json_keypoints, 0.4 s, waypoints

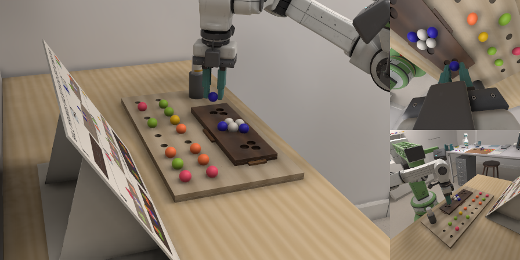R 791 14 84, 0 -1 -100, 95 -31 0, 23. Camera 954 1120 532, -10 -89 -44, -99 10 1
{"arm": {"points": [790.2, 14.7, 203.9, 770.2, 20.4, 83.8, 810.9, 7.3, 84.0]}}

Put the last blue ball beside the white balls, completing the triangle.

{"arm": {"points": [746.0, 59.3, 192.8, 727.0, 65.1, 72.8, 765.1, 53.5, 72.8]}}
